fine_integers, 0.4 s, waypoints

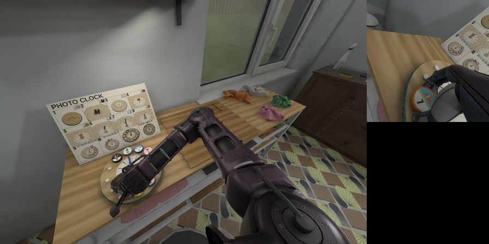R 377 74 39, -7 10 -99, 87 50 -1, 40, tips 13 12 104, 21 66 105, 5 65 105, -8 36 47, -18 35 43. Base. Camera 123 -43 555, 64 -37 -67, -50 -87 0
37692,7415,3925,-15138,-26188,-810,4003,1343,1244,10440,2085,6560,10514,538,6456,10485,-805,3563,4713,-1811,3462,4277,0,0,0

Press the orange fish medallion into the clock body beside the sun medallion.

37644,7338,5386,-15145,-26172,-669,4983,1343,844,10439,2101,7137,10522,538,6956,10485,-818,3491,4778,-1784,3464,4275,-4,7,0
